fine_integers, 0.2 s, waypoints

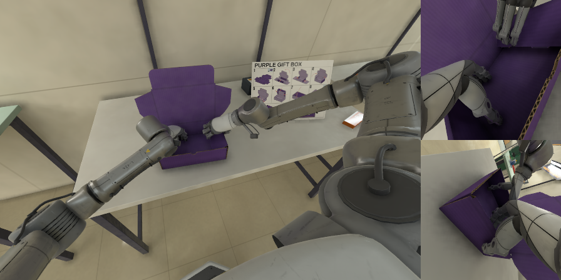R 599 -315 853, 50 -8 -86, 25 97 5, 49, tips 13 18 134, 25 84 135, 6 83 135, -12 84 131. L 638 -144 817, 3 -1 -100, -70 72 -3, 96, tips 9 6 134, 25 -107 135, 6 -107 136, -12 -108 132. Base. Head -27 46. Camera 122 -38 1386, 62 -32 -72, -46 -89 0
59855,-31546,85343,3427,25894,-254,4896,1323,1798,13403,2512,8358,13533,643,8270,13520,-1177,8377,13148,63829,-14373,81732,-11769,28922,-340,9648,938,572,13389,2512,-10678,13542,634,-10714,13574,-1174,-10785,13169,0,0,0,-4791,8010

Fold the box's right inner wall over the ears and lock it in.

60022,-31812,85018,3366,25778,-424,4595,1362,1949,13323,2412,8358,13533,642,7770,13520,-1177,7877,13148,63814,-14261,80092,-11824,29024,-313,8016,938,-728,13589,2412,-9978,13642,634,-10414,13574,-1169,-10798,13167,1,1,0,-4773,8004
